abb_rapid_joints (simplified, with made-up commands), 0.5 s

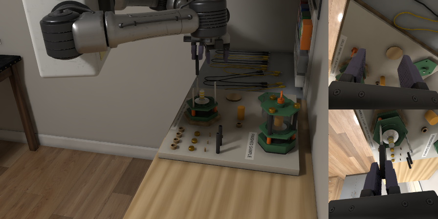R joints 91 -10 -98 87 97 -98 20, 383 135 251, -7 -29 -95, 97 -22 0, 11. L joints 64 58 -76 112 74 -87 -31, 467 300 174, 0 0 -100, 99 12 0, 61. Torso joints 534. Base. Camera 339 -1117 728, -6 87 -48, 100 4 -6
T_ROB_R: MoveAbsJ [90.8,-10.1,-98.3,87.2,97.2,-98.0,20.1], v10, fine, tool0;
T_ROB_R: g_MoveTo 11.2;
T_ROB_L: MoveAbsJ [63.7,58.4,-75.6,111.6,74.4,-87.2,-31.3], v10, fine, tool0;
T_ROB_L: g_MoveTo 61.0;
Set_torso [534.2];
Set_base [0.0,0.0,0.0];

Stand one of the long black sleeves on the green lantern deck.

T_ROB_R: MoveAbsJ [89.3,-10.2,-99.5,86.9,95.7,-96.9,20.0], v30, fine, tool0;
T_ROB_R: g_MoveTo 7.3;
T_ROB_L: MoveAbsJ [63.6,58.4,-75.6,111.6,74.4,-87.2,-31.3], v10, fine, tool0;
Set_base [0.0,-0.1,0.0];
